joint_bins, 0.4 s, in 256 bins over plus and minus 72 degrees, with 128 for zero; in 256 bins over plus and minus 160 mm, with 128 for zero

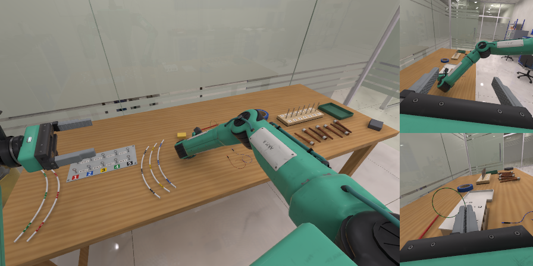R joints 79 25 -128 56 -149 103 134, 727 -492 79, 16 -99 -3, -99 -16 -2, 3. L joints 40 10 -12 103 97 -82 135, 577 22 366, -5 -100 -7, -99 6 -10, 110. Torso joints 647. Camera 131 -44 651, 68 -40 -61, -50 -86 0

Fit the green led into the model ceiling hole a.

127 128 128 127 128 128 128 0 128 128 128 128 128 128 128 255 128
